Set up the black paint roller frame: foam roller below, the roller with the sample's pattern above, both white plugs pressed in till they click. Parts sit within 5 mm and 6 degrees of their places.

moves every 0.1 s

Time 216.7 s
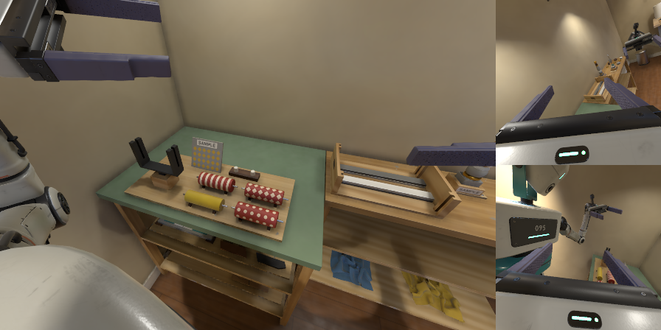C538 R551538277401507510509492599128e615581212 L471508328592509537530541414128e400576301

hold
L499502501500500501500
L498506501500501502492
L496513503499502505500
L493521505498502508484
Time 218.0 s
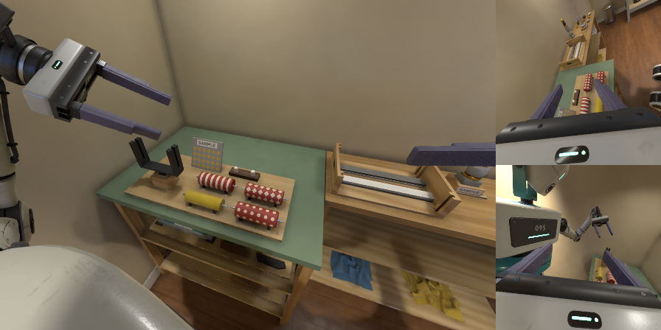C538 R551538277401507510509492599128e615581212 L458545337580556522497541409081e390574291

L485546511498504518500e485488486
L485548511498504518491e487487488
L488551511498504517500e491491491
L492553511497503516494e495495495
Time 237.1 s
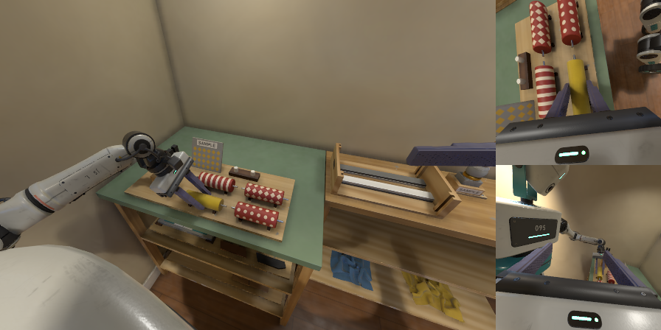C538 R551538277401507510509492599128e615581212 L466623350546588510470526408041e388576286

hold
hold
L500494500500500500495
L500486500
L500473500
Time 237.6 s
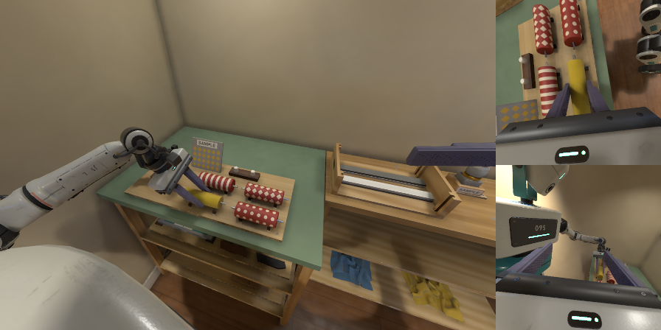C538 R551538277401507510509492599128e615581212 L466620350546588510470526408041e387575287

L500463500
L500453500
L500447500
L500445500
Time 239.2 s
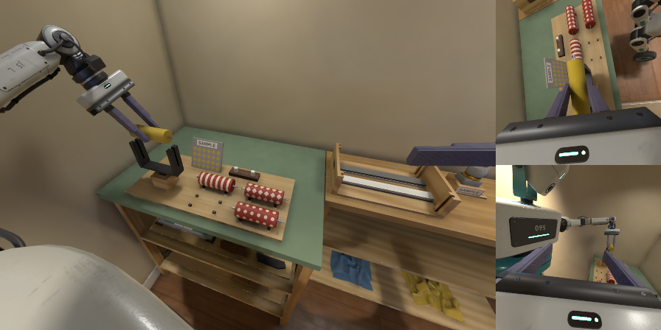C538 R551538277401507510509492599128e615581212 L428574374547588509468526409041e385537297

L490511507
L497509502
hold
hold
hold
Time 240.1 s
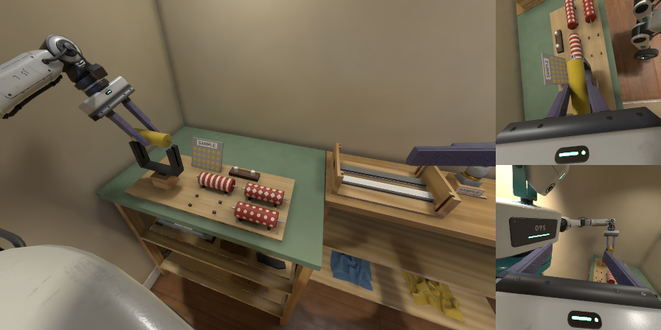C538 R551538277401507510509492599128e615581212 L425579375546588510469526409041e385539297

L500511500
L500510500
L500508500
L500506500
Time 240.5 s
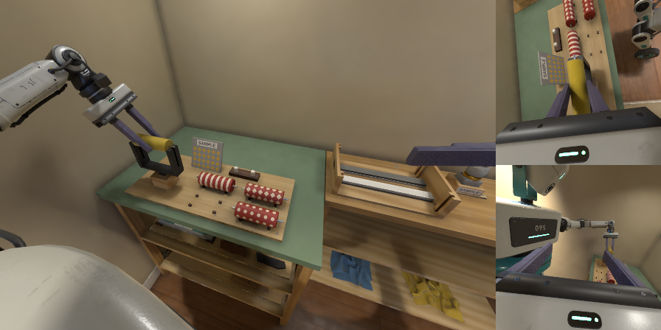C538 R551538277401507510509492599128e615581212 L426584375546588510469526409041e385543297

L500505500
L500504500
L500503500
L500504499
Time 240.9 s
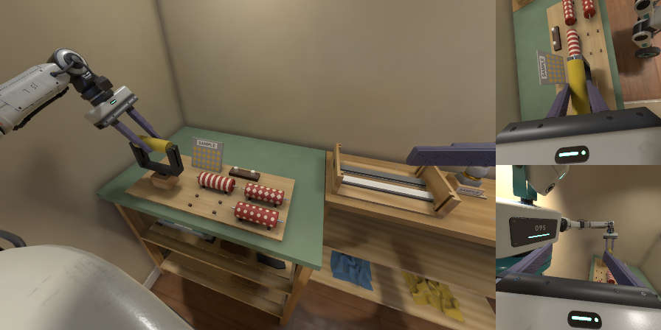C538 R551538277401507510509492599128e615581212 L425585376546588510469526409041e385544297

L500504499
hold
hold
L501498499
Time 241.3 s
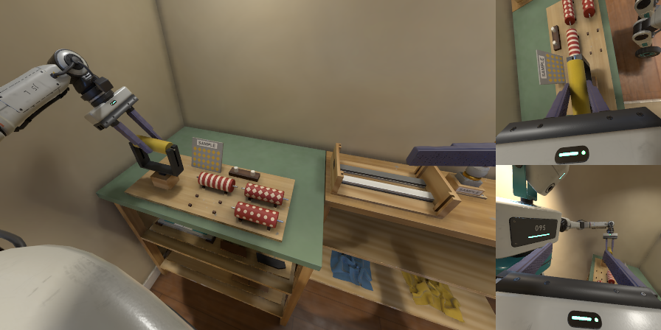C538 R551538277401507510509492599128e615581212 L425585375545589510469527409041e385545297

L501495499
L500493500
L499494500
L500496500
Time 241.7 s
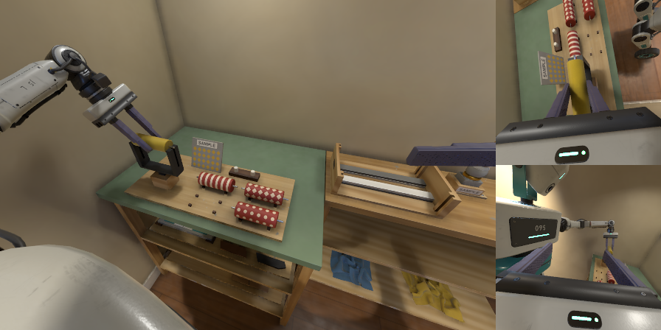C538 R551538277401507510509492599128e615581212 L425583375546588510469526409041e385543297

hold
hold
hold
L500504500499500500500
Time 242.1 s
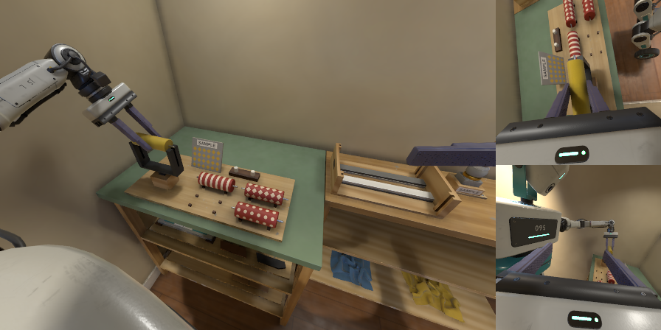C538 R551538277401507510509492599128e615581212 L426583375546588509469526409041e385542297

L499506500498500499500
L499506501
L500505500
L501504500
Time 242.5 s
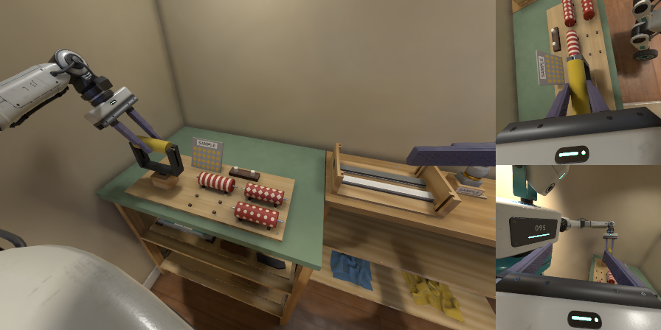C538 R551538277401507510509492599128e615581212 L426586375547588508469525408041e385541297

L500502500
hold
L500500500
hold
hold
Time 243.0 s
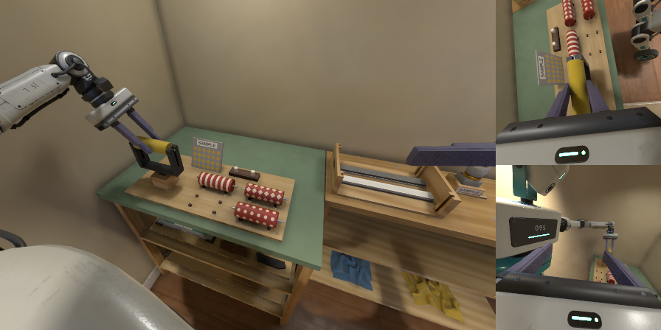C538 R551538277401507510509492599128e615581212 L425586375547588508469525408041e385542297

L500505500
L500510500
L500518500
L500524500
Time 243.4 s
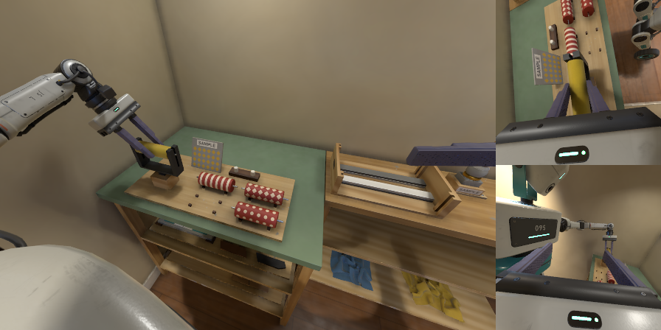C538 R551538277401507510509492599128e615581212 L425590375547588508469525408041e385546297

L500527500
L500525500
L500519500
L500512500500500500512
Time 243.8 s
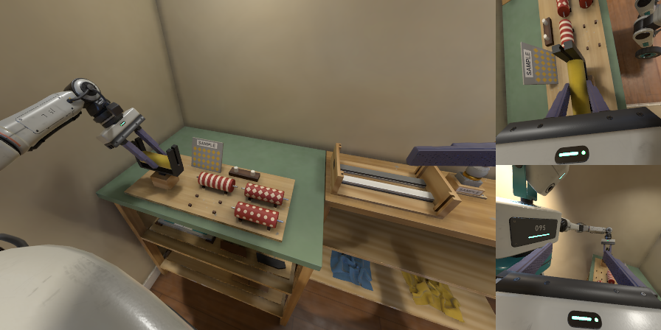C538 R551538277401507510509492599128e615581212 L425601375547588508469525408041e385552296

L500506500
L500503500
hold
hold
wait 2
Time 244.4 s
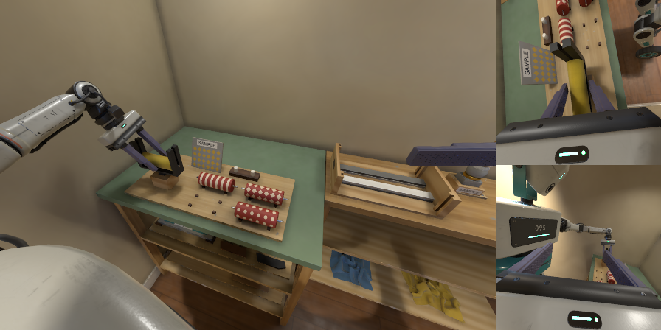C538 R551538277401507510509492599128e615581212 L425602375547588508469525408053e385553296

hold
L499495499
L497488498
L496478496
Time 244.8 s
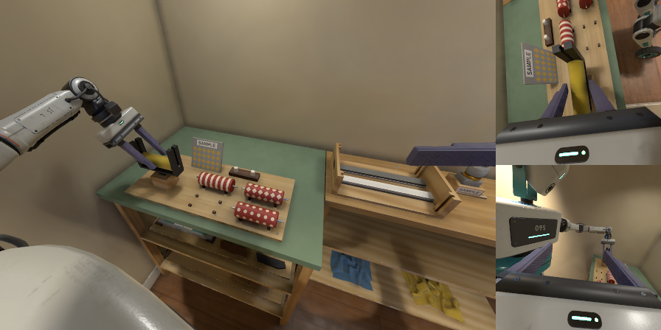C538 R551538277401507510509492599128e615581212 L425599375547588508469525408053e385553296

L497470493
L503463489
L512461486
L526468485
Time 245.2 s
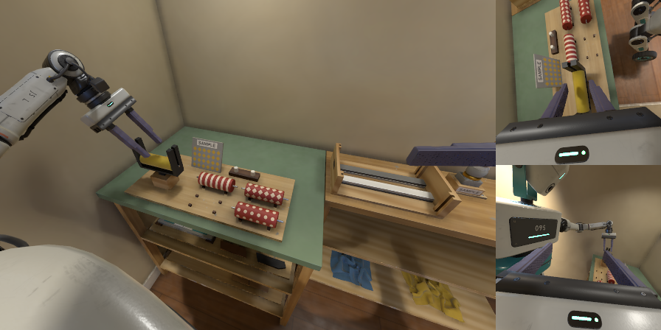C538 R551538277401507510509492599128e615581212 L428583370547588508469525408053e385552295

L537478485500500500503
L545489485
L548496486
L550499487
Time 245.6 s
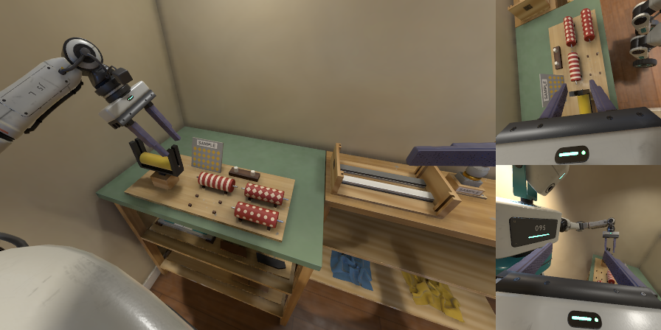C538 R551538277401507510509492599128e615581212 L447579364546588509469525408056e385549296

L550500487
L550500487501500499500
L550501487e507457505
L550504488e514454509
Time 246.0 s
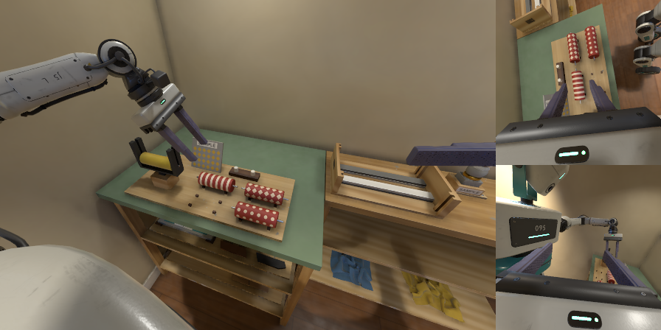C538 R551538277401507510509492599128e615581212 L469579358546588509469525408056e386533297

L550508490500500500503e520459513
L550513491e524465515
L548518492
L545524495
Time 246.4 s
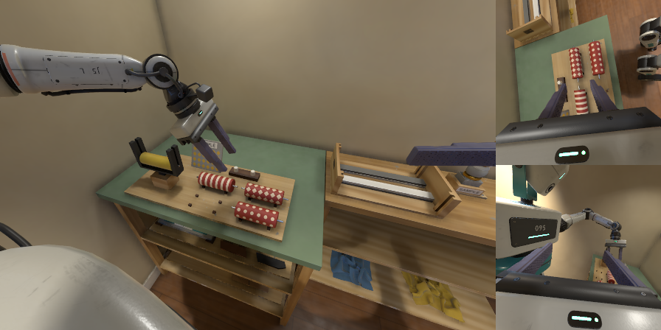C538 R551538277401507510509492599128e615581212 L490585354545589509469525408059e397516304

L542530498
L538535500
L533538502
L526536504
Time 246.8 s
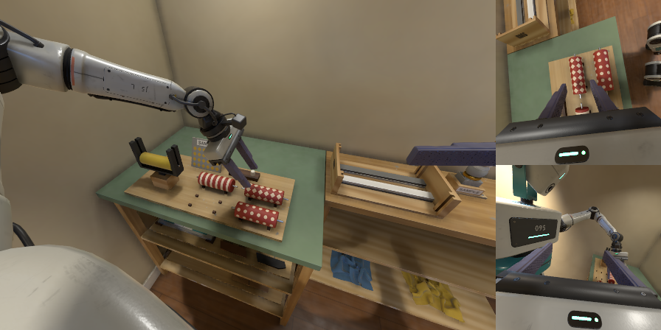C538 R551538277401507510509492599128e615581212 L504599354545589509469525408059e413511313

L520532504
L513523504
L507514503501500499500
L503507502
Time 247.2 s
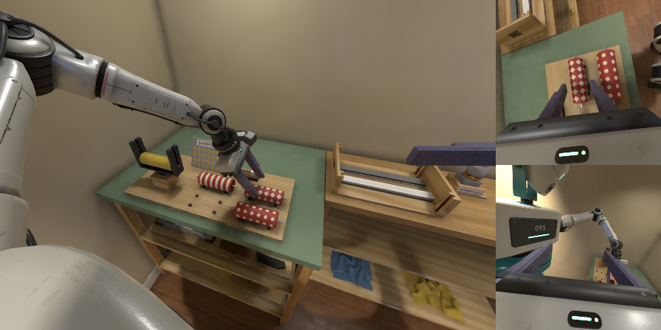C538 R551538277401507510509492599128e615581212 L511610355546588509469525408059e421513318

hold
hold
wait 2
L502503500
L504508501
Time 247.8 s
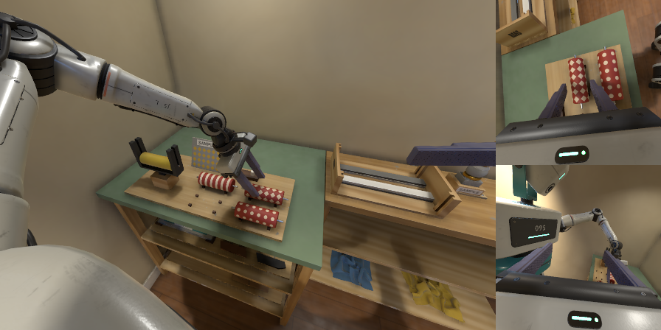C538 R551538277401507510509492599128e615581212 L511610355546588509469526408059e422513319

L507515502
L510520502
L510520502
L509517502
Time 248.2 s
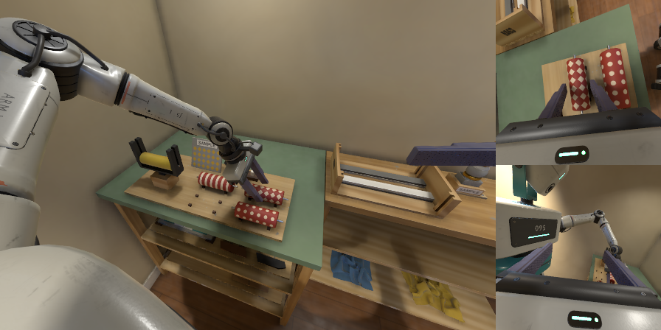C538 R551538277401507510509492599128e615581212 L514617356546588509469526408059e428516322

L507512501
L505508501500500500495
L502505501
hold
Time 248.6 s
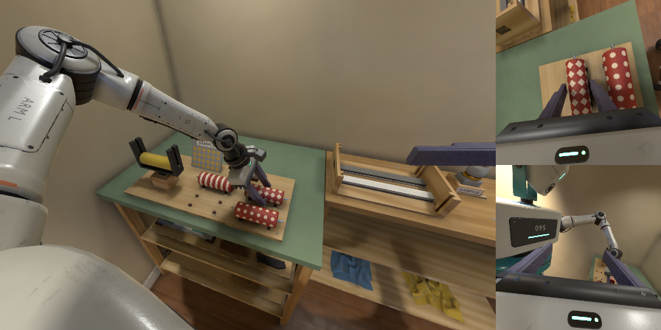C538 R551538277401507510509492599128e615581212 L517622356546588509469525408059e431518324

L500501500
L500500500500500500495
hold
L500500500500500500495
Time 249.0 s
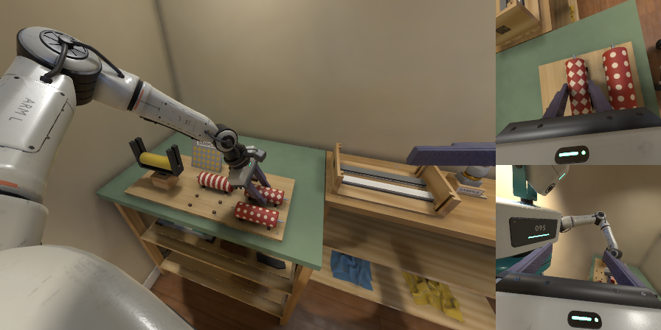C538 R551538277401507510509492599128e615581212 L517622356546588509469526408049e431518324

hold
hold
L500495500
L500488500500500500495
L499475500
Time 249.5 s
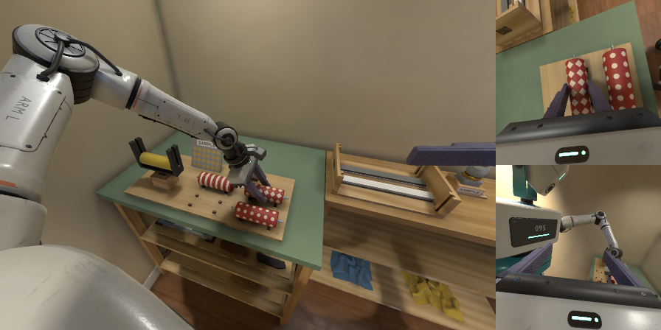C538 R551538277401507510509492599128e615581212 L517620356546588509469525408047e430517323

L498464501
L493456502
L487452503
L479453504500500500500
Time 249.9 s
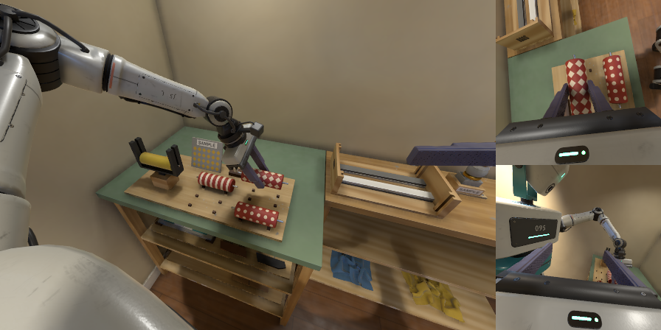C538 R551538277401507510509492599128e615581212 L514605357546588509469526408047e422511318

L473456505
L465463507
L459470509e465510484
L454477511
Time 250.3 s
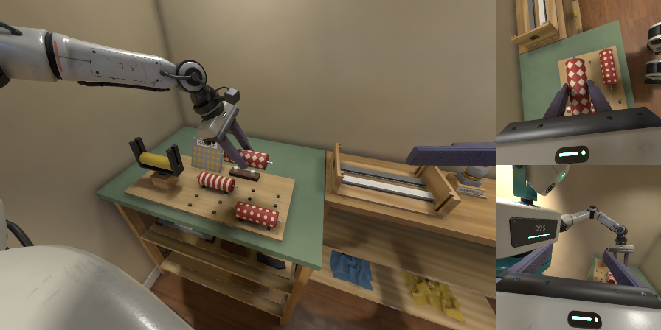C538 R551538277401507510509492599128e615581212 L499585360546588510469526408047e408511310

L451482512
L450487511
L449489511
L448490512
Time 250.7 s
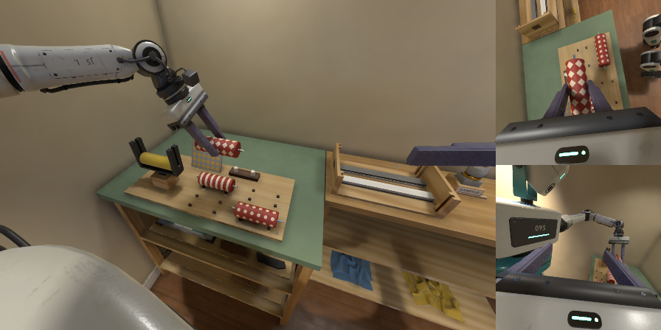C538 R551538277401507510509492599128e615581212 L478578364547588510469526409047e395520303

L448491512
L449491512
L448490512
L448490512
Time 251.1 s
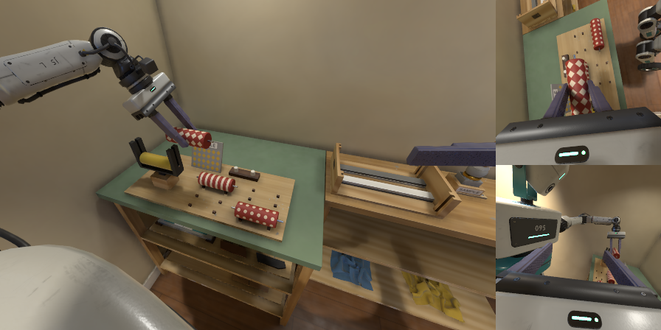C538 R551538277401507510509492599128e615581212 L458575368547588509469526409047e388530299

L448490512
L448491512
L450493511500500501500
L459504509
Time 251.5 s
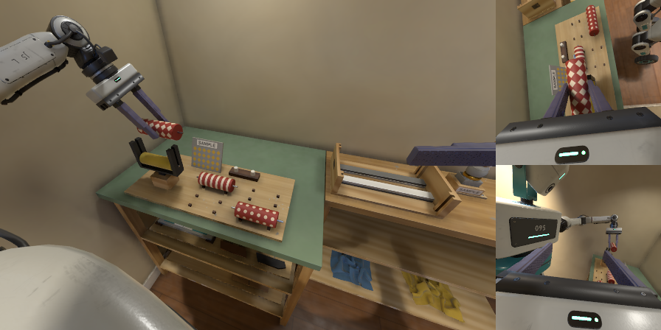C538 R551538277401507510509492599128e615581212 L434570373547588509469526409047e386533297

L470514507
L483518504
L493514502
L499507501
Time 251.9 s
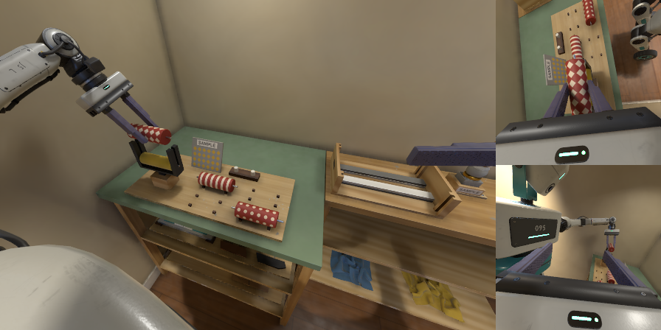C538 R551538277401507510509492599128e615581212 L426576375546588509469526409047e386537297

hold
hold
hold
L500503500
L500507499
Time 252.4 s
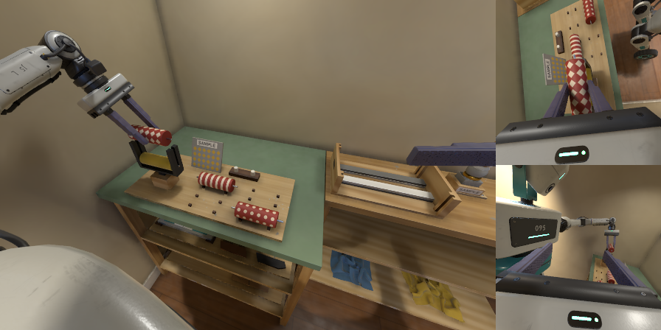C538 R551538277401507510509492599128e615581212 L426577375546588509469526409047e386537297

L500511499
L500511500
L500511500
L500509500
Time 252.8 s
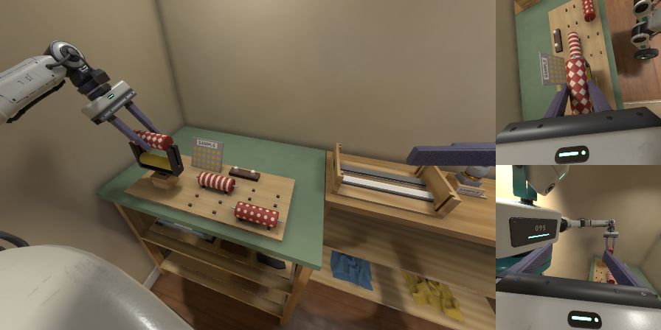C538 R551538277401507510509492599128e615581212 L426581375546588509469526409047e385541297

L500507500
L500506500
L500505500
L500504500
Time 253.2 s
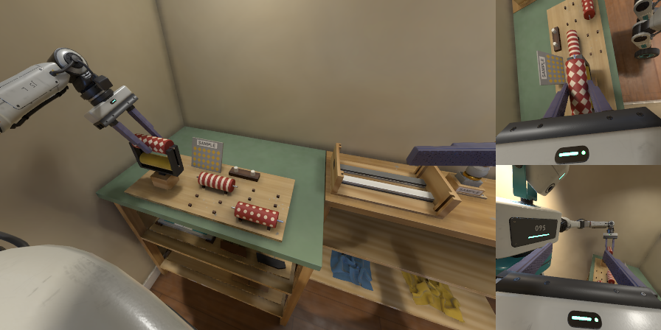C538 R551538277401507510509492599128e615581212 L426585375546588509469526409047e385543296

L500503500
L500504499
hold
L501503499
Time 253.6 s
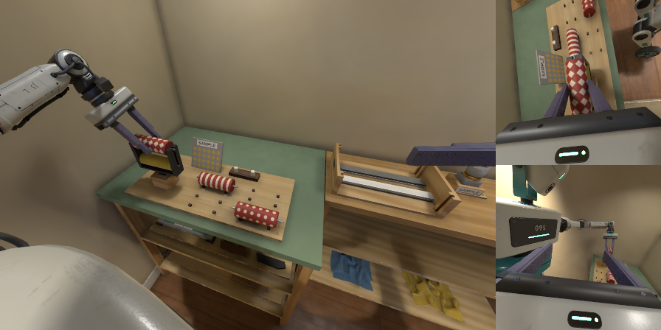C538 R551538277401507510509492599128e615581212 L425585376545589510469526409047e385544296

hold
hold
L501499499
L501495499
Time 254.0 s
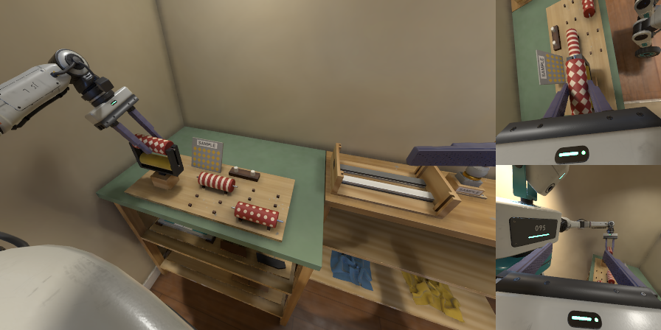C538 R551538277401507510509492599128e615581212 L425585376545589510469526409047e385543297

L500493499
L500493500
hold
hold
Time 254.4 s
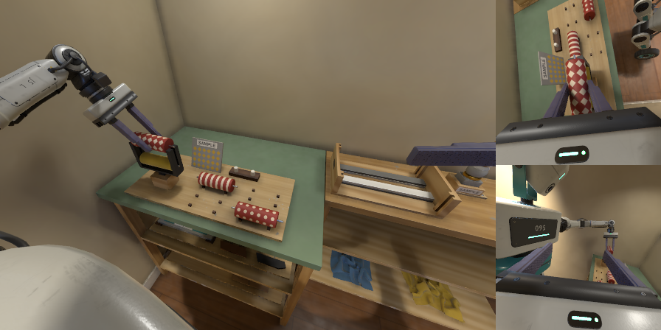C538 R551538277401507510509492599128e615581212 L426583375546588509469526409047e385541297

hold
L500503499498500499500
L500505499497500499500
L499506500497500500500
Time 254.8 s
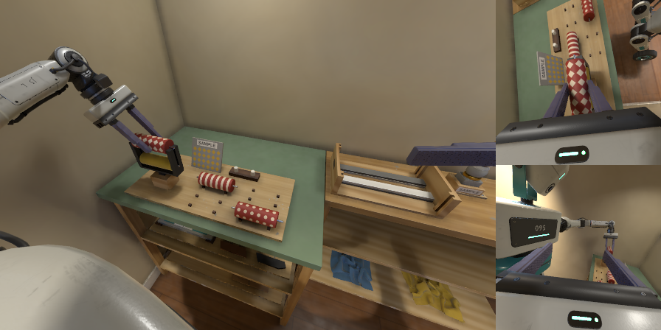C538 R551538277401507510509492599128e615581212 L426584375547588507469524408047e385539297

L499504501499500500500
L500503500
L500502500
hold
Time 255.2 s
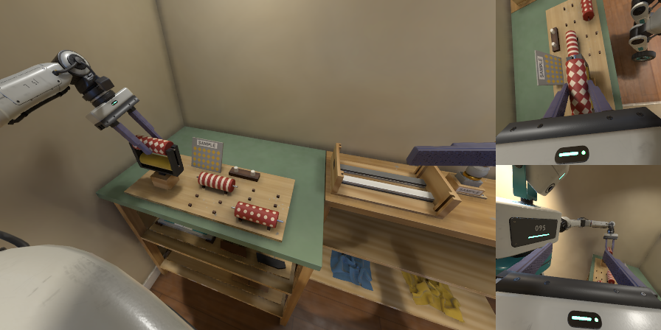C538 R551538277401507510509492599128e615581212 L426586375547588506469523408047e386539297

hold
hold
L500505500
L500510500
L500512500
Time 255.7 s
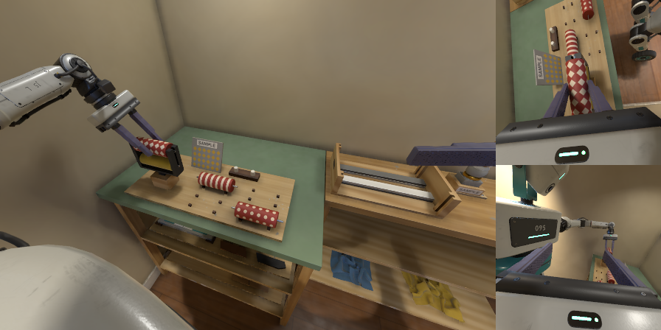C538 R551538277401507510509492599128e615581212 L426588375547588506469523408047e385540297

L500510500500500500512
L500506500
hold
L500501499
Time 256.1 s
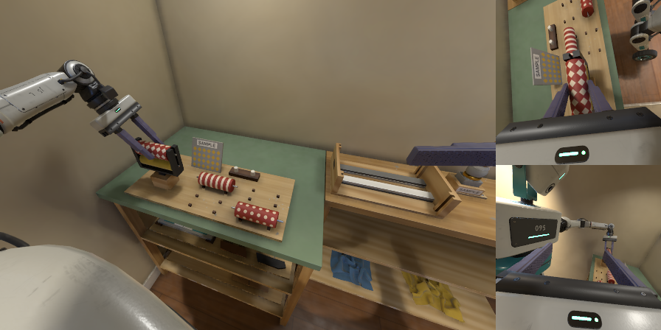C538 R551538277401507510509492599128e615581212 L426591375547588506469523408055e385541297

hold
hold
hold
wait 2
L498495500
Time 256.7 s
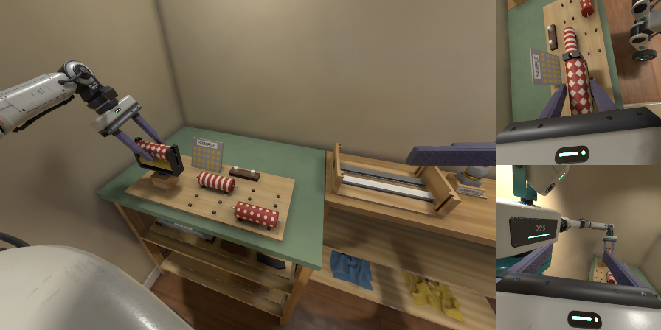C538 R551538277401507510509492599128e615581212 L426591375547588506469523408059e385541297

L497488498
L497478497500498500500
L499471495499496500497
L506470495499492499500
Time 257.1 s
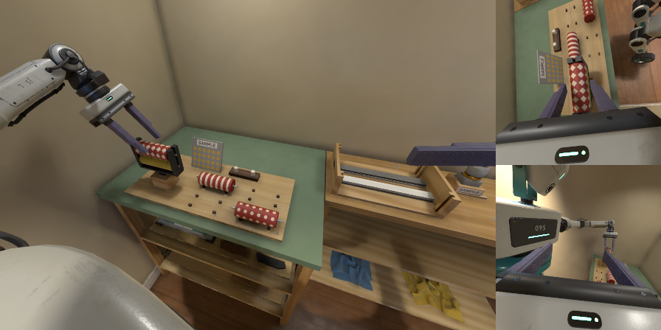C538 R551538277401507510509492599128e615581212 L425581374547588508473522406059e385542297

L513475495498488498500
L520485497497484498500e498510496
L524493498497483498495
L527499498497483497500
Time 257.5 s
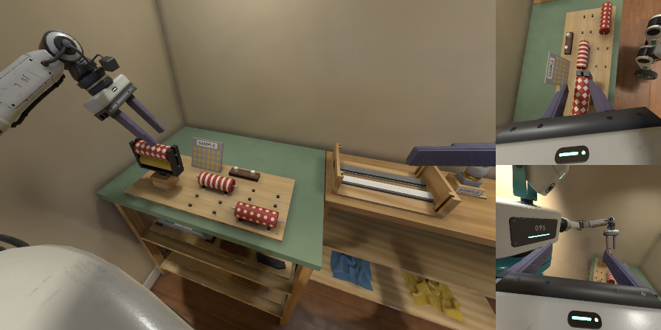C538 R551538277401507510509492599128e615581212 L434575372546587516497519402051e384546296

L528501500498482497500
L528504500497482497500
L528505500497482497495
L527506500497482497500
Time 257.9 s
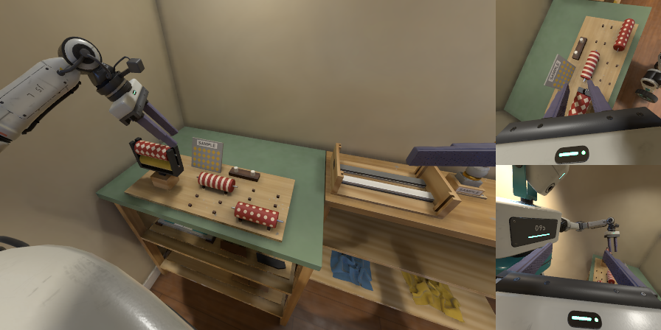C538 R551538277401507510509492599128e615581212 L446577372544586525524515404046e384550295

L527506500497483497500
L528506501497483497500
L528507501497482497495
L528508501498482497500
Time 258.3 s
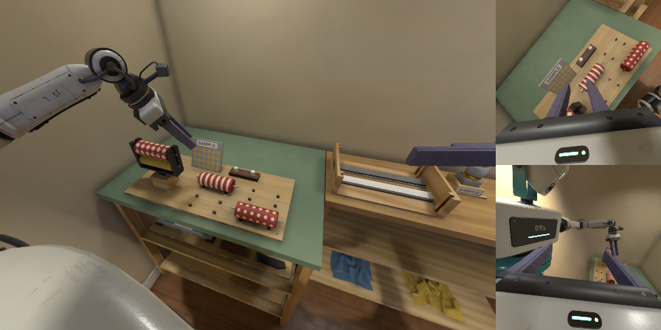C538 R551538277401507510509492599128e615581212 L458580373540586532549510413041e385545296

L529510502498482497500
L529513504497482498500
L530516506497482498495
L531521508498483497500e526459518
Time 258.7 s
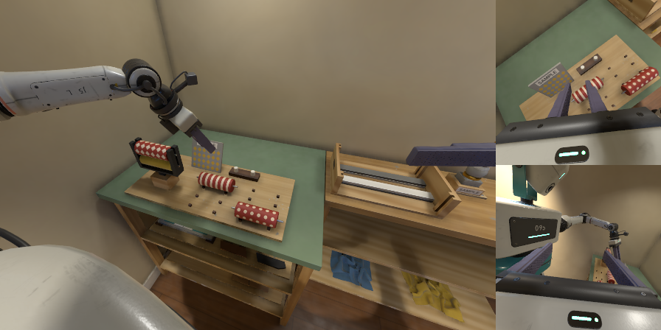C538 R551538277401507510509492599128e615581212 L471587375532586539571505429036e390527300

L532527510498483497500e533467522
L531533514498485497500
L529537517498488498500
L523536517499492498500
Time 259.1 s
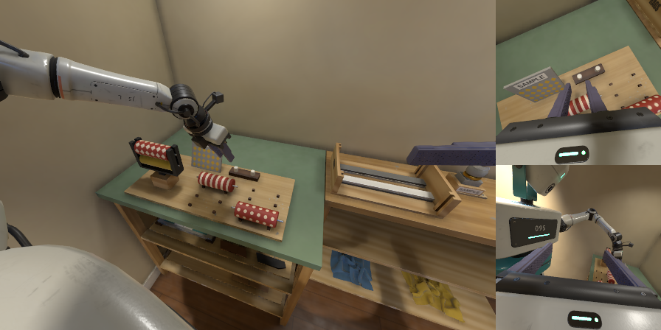C538 R551538277401507510509492599128e615581212 L483599380527587541583501444036e407515311

L517531515500496498500
L509522512
L505514508
L502506504
